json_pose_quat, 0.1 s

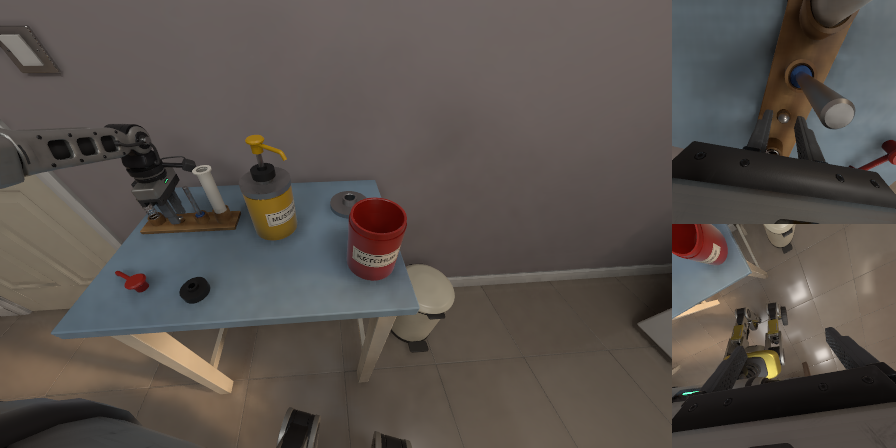R 231 -219 375, 0 0 -100, 6 -100 0, 110. L 478 537 36, 0 0 -100, -93 -36 0, 32. Base. Camera 120 17 444, 70 15 -70, 21 -98 0
{"right": {"position": [0.231, -0.219, 0.375], "rotation": [0.001, -0.999, -0.032, 0.000], "gripper": 0.110}, "left": {"position": [0.478, 0.537, 0.036], "rotation": [0.002, 0.824, -0.567, -0.001], "gripper": 0.032}, "base": [0.000, 0.000, 0.000]}

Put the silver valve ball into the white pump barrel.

{"left": {"position": [0.478, 0.537, 0.030], "rotation": [0.001, 0.823, -0.567, 0.000]}}
